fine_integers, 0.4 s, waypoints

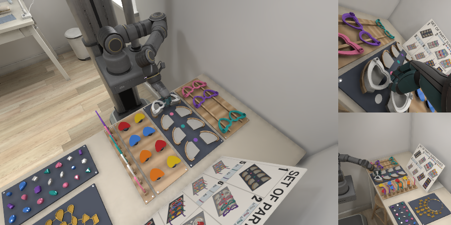R 423 88 859, 2 0 -100, 100 9 2, 7, tips 12 32 104, 19 52 105, 5 52 105. Base. Camera 830 -128 1434, -50 29 -82, 52 85 -2
42272,8839,85945,21118,23072,266,694,1233,3230,10418,1941,5200,10546,536,5169,10534,0,0,0

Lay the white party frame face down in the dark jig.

42090,8552,85722,21133,23071,205,0,1351,4333,9986,1882,4642,10388,554,4684,10298,-7,15,3
